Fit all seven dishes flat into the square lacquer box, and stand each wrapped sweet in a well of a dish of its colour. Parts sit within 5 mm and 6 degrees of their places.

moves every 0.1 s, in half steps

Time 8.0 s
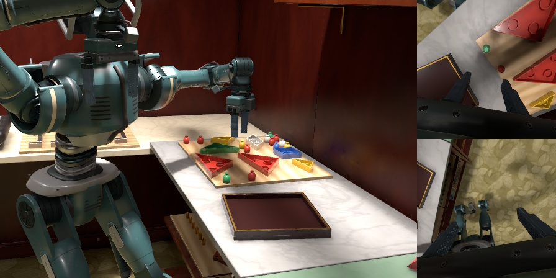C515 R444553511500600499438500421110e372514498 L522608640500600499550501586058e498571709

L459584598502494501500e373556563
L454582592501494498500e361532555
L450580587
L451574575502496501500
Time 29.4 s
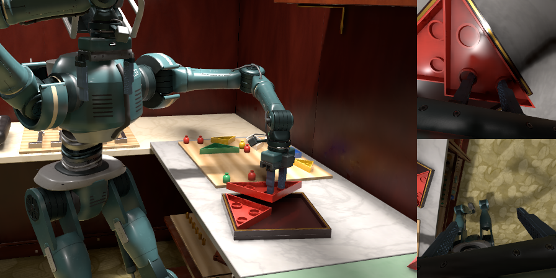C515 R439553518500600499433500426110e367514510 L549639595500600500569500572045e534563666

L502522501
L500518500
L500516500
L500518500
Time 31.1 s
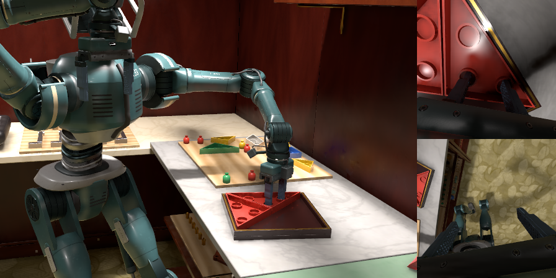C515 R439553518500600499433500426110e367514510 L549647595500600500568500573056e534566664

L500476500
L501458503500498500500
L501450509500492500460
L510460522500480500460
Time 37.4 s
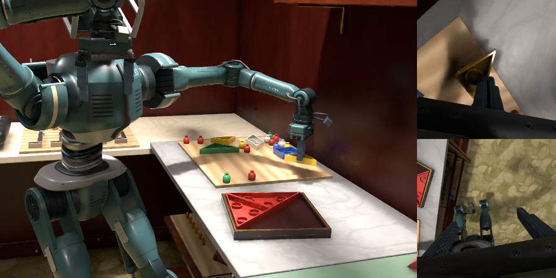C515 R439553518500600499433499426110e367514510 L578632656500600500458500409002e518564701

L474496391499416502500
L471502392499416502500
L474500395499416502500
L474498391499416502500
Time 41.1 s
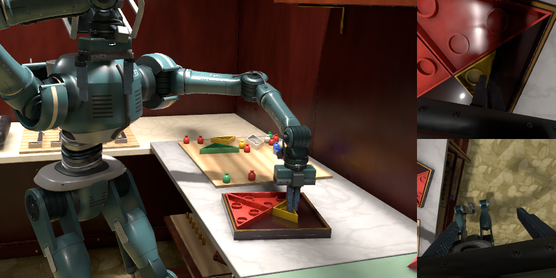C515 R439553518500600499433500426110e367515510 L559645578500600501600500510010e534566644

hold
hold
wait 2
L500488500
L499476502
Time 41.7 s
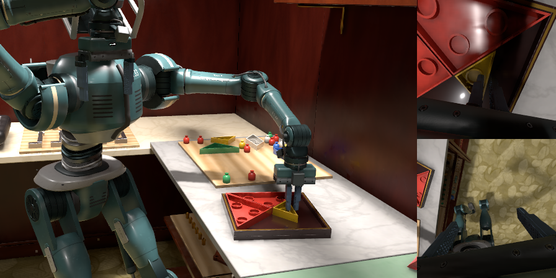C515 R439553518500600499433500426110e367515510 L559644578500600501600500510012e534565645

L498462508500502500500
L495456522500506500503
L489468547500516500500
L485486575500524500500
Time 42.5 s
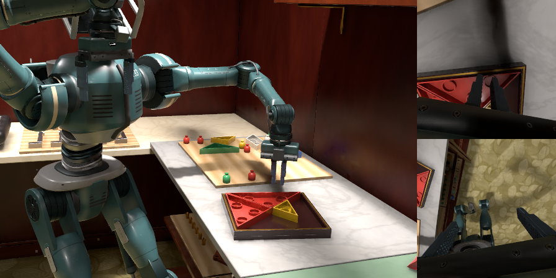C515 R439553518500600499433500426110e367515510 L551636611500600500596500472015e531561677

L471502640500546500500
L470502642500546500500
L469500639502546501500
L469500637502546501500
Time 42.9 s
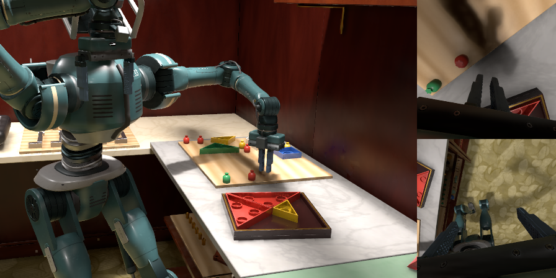C515 R439553518500600499433500426110e367515510 L545636641501600500581500441015e515565704

L471502640502546501500
L471502640500546500500e381526584
L470502642500546500500e372526575
L469502637500546500500e378522554
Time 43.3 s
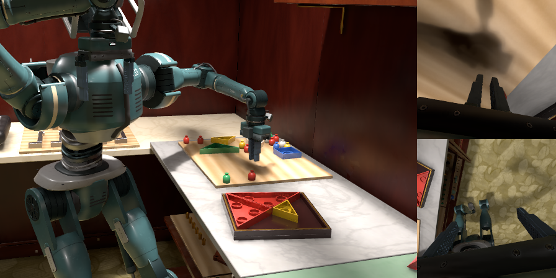C515 R439553518500600499433500426110e367514510 L538636671500600499557499418015e490570723

L471502640503546499500e382512541
L471502640503548499500e388502530
L470502642502548501500e397496520
L471502638500546500500e410490512
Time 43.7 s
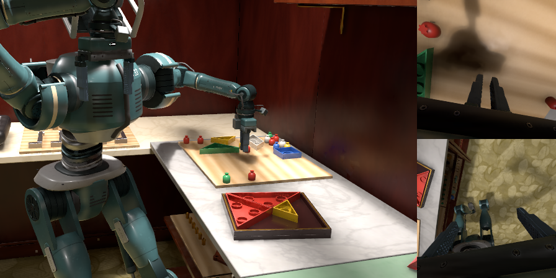C515 R439553518500600499433500426110e367514510 L531636700500600499526499404015e466571730

L471502638501546498500e423490505
L471500640503548499500e437492501
L469500637502548501500e450494499
L470502635502546501500e467496498
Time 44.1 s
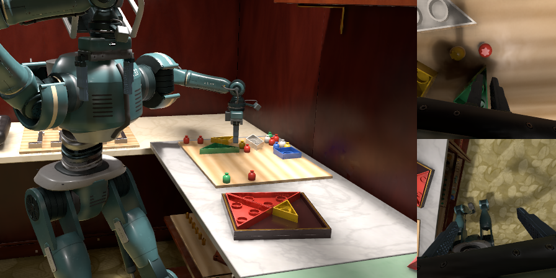C515 R439553518500600499433500426110e367514510 L525636730500600499492499400015e452570730

L472502634503546499500e482500498
L475502626503544499500
L477502606501536498500
L483502581500528500500
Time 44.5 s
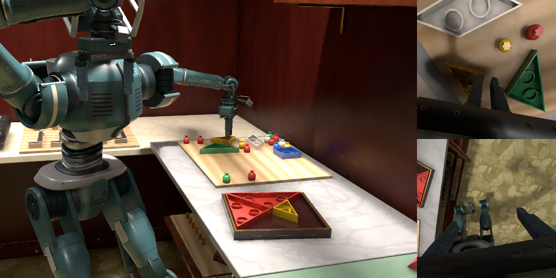C515 R439553518500600499433500426110e367514509 L519637754500600499465499406015e449569730

L491504549502518501500
L497508524502510501500
L500508508
hold
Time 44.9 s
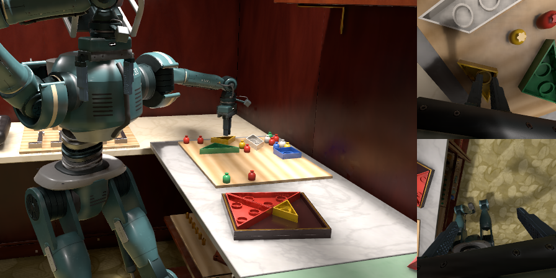C515 R439553518500600499433500426110e367514509 L518638759500600499459499409015e451569730

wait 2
L500500500
L498500499
L489496494
L480492491501502498500e471504497
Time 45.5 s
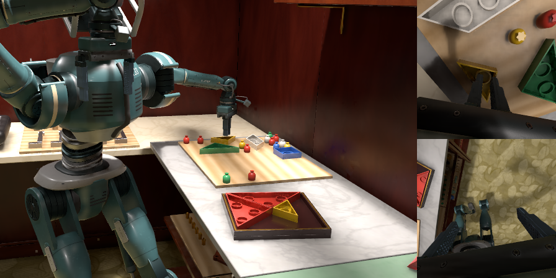C515 R439553518500600499433500426110e367514509 L517638759500600500459500409015e450569730

L474490488501504498500
L476492488
L485498493
L494508498
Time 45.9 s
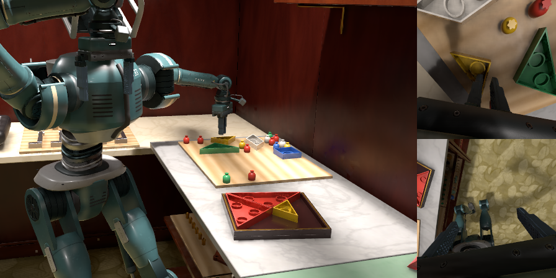C515 R439553518500600499433500426110e367514510 L513636757501600500457500410015e444569730

L498520499
L500528500
L500528500
L500526500
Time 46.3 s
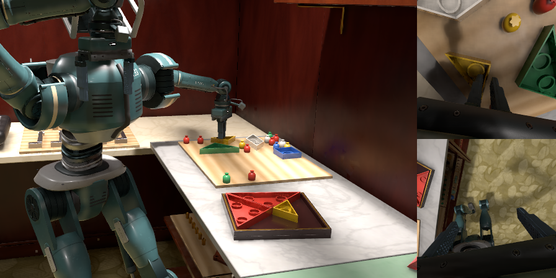C515 R439553518500600499433500426110e367514510 L512641757500600500457500410015e444571729

L502520501
L500512500
L500504500
L500502500
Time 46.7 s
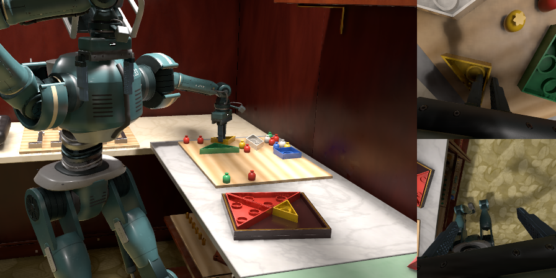C515 R439553518500600499433500426110e367514510 L513644757500600500457500410015e445572729

hold
hold
L500500500500500500485
hold
hold
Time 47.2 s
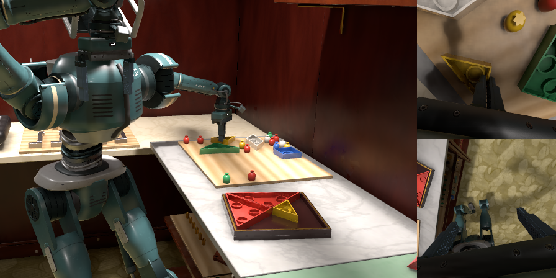C515 R439553518500600499433500426110e367514510 L513644757500600500457500410003e445572729

hold
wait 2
L500490500
L500478500
L501458498502502501500
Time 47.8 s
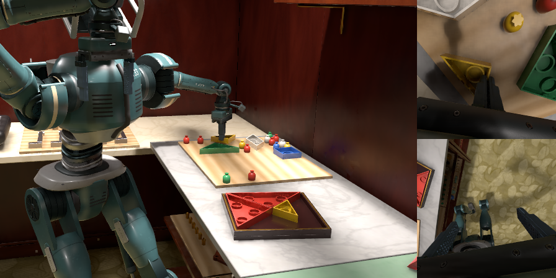C515 R439553518500600499433500426110e367514510 L513642757500600500457500410002e444571730

L500446492500504500500e490484499
L506452475500512500500e492486500
L512468456500522500500
L520484424500536500500
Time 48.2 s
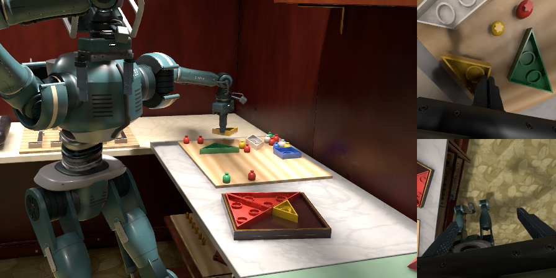C515 R439553518500600499433500426110e367515510 L514633752500600501449501414002e443567729

L525494401500548500500
L527500383500558500500e514498502
L528500370500562500500e524502503
L529498367500564500500e536502505
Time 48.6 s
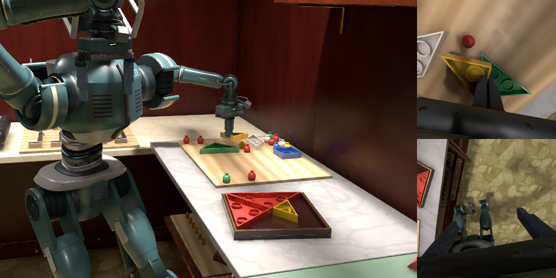C515 R439553518500600499433500426110e367514510 L520632728500600501420501440002e445566730

L528498366500564500500e551496505
L526500365500566500500e560502504
L525498367498564499500e578502499
L523498367497564501500e589498497
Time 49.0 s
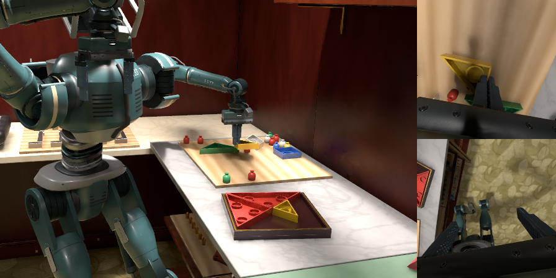C515 R439553518500600499433500426110e367514510 L526632699500600501401501485002e459566731

L521500366500564500500e600504488
L519498366500564500500
L519498366498564499500
L517500365498564499500
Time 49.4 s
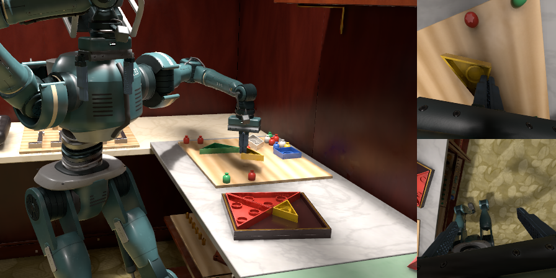C515 R439553518500600499433499426110e367514509 L530632671500600500405500532002e482565727

L517498365500564500500
L515498366500564500500
L513498366498564499500
L511498365498564499500
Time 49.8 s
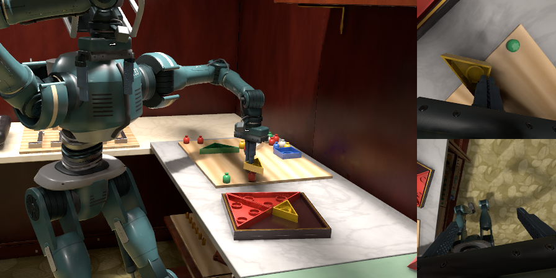C515 R439553518500600499433500426110e367514509 L533632642500600500431499572002e508565711

L511498365501564498500
L509498364499564497500
L507498364498564499500e573496376
L505498365498564499500e559494372
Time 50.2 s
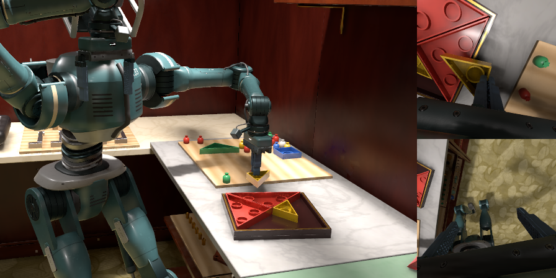C515 R439553518500600499433499426110e367514510 L536632613500600500471499596002e527565686

L505496365498564499500e543494371
L503498365498566499500e531498367
L503498365499564497500
L501498364499564497500
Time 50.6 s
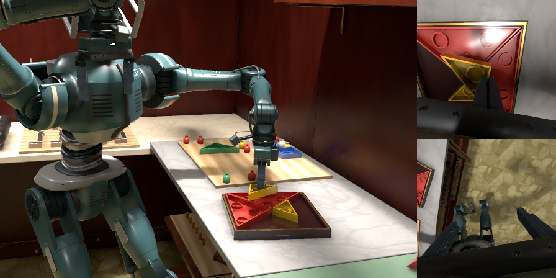C515 R439553518500600499433500426110e367514510 L537632584500600500519500598002e534564658

L499498370498562499500
L498500386498554499500
L498504407498544499500
L500512435498530499500
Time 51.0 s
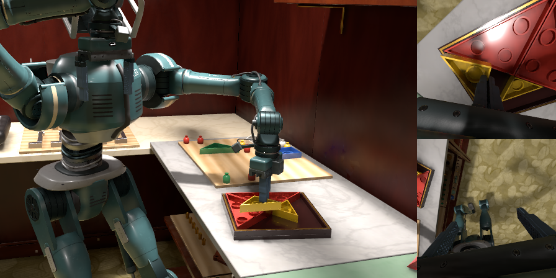C515 R439553518500600499433500426110e367514510 L536632560500600500556500583002e532566634

L502522461498520499500
L504526482
L502522494
L500512500
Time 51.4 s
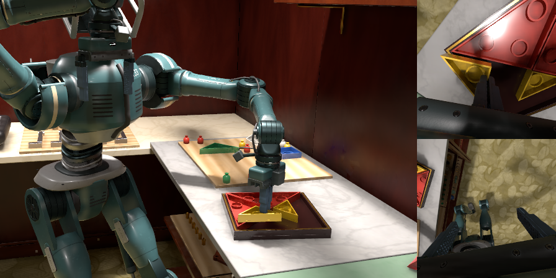C515 R439553518500600499433500426110e367514510 L536637554500600500563500577002e530568628

hold
hold
hold
L507498504504500501500
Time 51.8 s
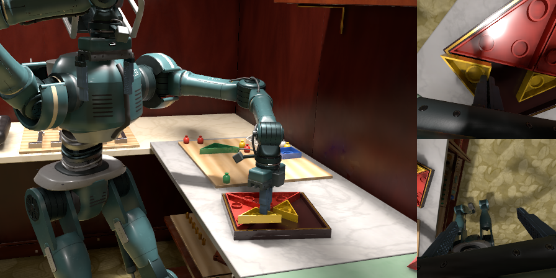C515 R439553518500600499433500426110e367514510 L536638554500600500563500577002e530569628

L514500509
L511504506502500501500
L505510504
L500514500
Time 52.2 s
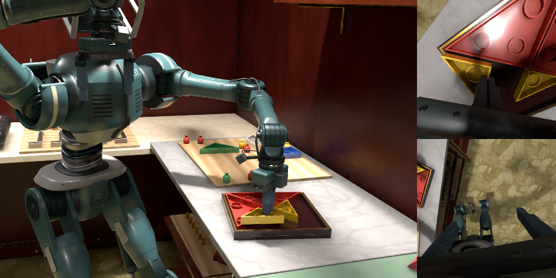C515 R439553518500600499433500426110e367514510 L538639556499600502563499577002e530569628

L500516500
L498516499
L498518499
L495520496
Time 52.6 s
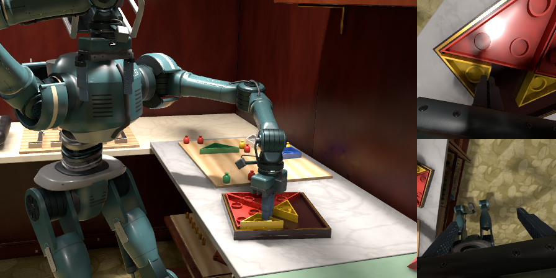C515 R439553518500600499433500426110e367514510 L538643555499600501563499577002e530571627

L493518496
L495512496
L496506499
L498502499
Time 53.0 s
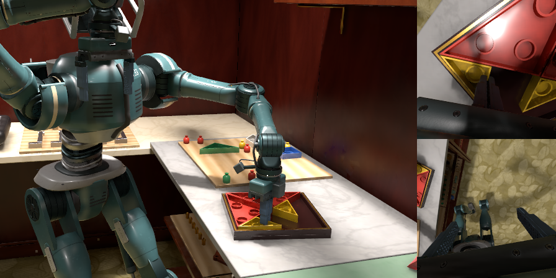C515 R439553518500600499433500426110e367514510 L537645555499600501563499577002e529572627

hold
hold
L500500500502500501510
hold
hold
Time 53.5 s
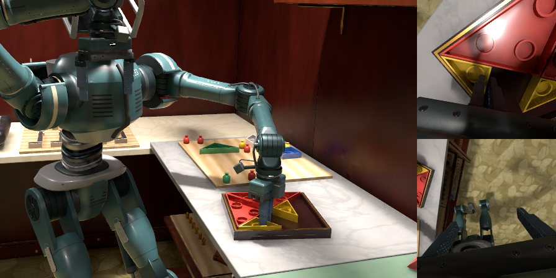C515 R439553518500600499433500426110e367514510 L537645555499600502563499577012e529572626

hold
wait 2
L500490500
L499478502
L500464506498496499500
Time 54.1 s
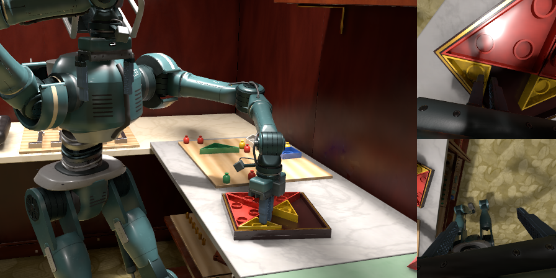C515 R439553518500600499433500426110e367514510 L537643555499600502563499577012e530571627

L501456517500490500529
L503466539500476500500
L503482564500462500500
L506496594500446500500e521486595
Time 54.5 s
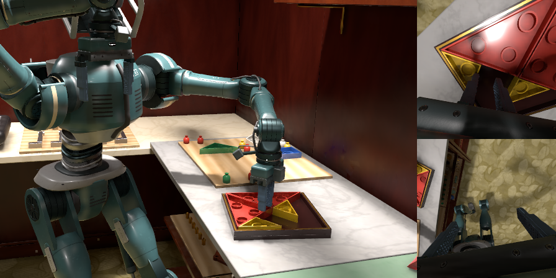C515 R439553518500600499433500426110e367514510 L537636563500600502549499587034e533568636

L508498616500434500500e516486614
L510500629499424502500e508492628
L509502633499422502500e496494633
L510502635500420500500
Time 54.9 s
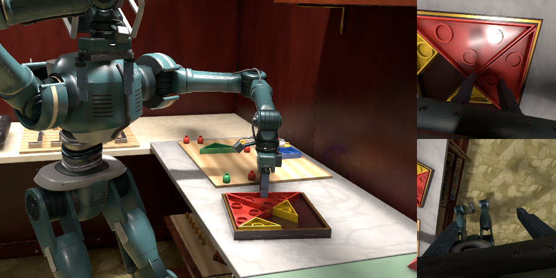C515 R439553518500600499433500426110e367515510 L539636589499600500499500600041e534565662

L509502637500420500500
L509502637500420500500
L507502637501420503500
L508502635501420503500
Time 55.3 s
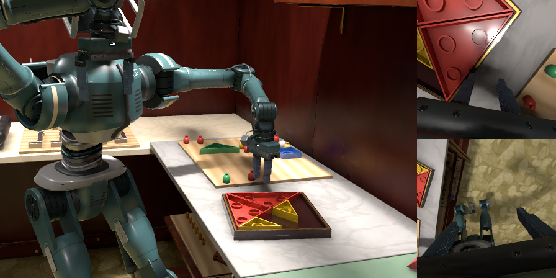C515 R439553518500600499433500426110e367515510 L540636618500600499443500582041e525565690

L510502635500420500500
L510500635500420500500
L508500635500422500500
L508502635502422501500
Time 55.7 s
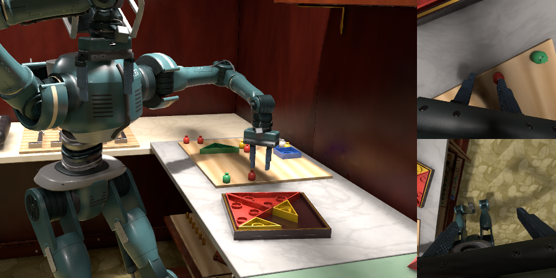C515 R439553518500600499433500426110e367515510 L542636647500600499407501536041e507565712

Re500500500 L510502635501422503500e408502565
L510500635499420502500e409504555
L508500635500422500500e415502544
L508502635502422501500e425500533
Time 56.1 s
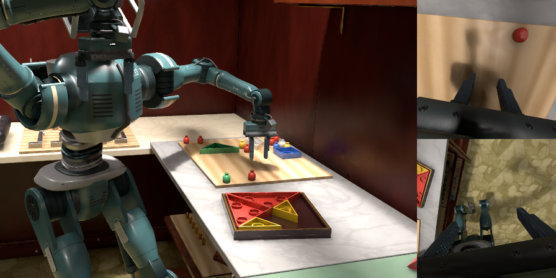C515 R439553518500600499433500426110e367515510 L544636676501600499402500479041e488565724

L509502637502420501500e433502525
L510500635500420500500e444502518
L510500635500422500500e454502513
L508500635500422500500e470502507
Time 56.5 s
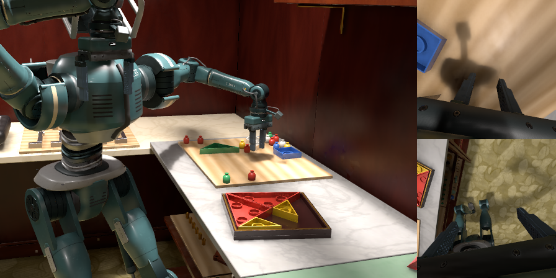C515 R439553518500600499433500426110e367515510 L545636705501600499431500428041e475566729

L507502637499420502500e482500505
L508502635499422502500e491504501
L510500635502422501500e503508499
L510500627502426501500e514506496
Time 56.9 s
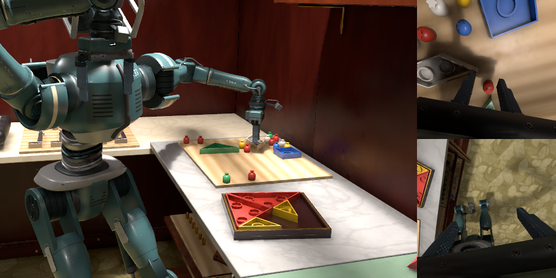C515 R439553518500600499433500426110e367514510 L547636734500600499483499401041e473567729

L508502620500430500500e525506493
L509500599500442500500e530508491
L506500573502456501500
L505506544502476501500
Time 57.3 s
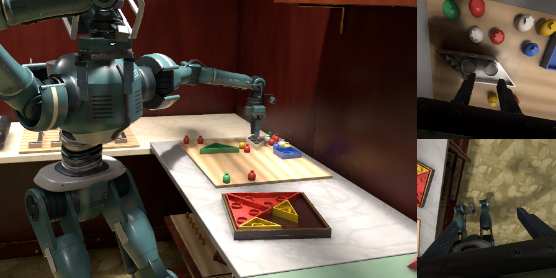C515 R439553518500600499433500426110e367515510 L547636755500600499527499404041e479568727

L504510520502488501500
L502508507
hold
hold
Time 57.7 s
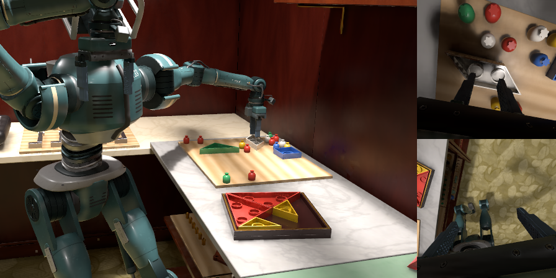C515 R439553518500600499433500426110e367515510 L548637758500600500532500405041e481569727

hold
hold
L501506498501500498500
L501514498
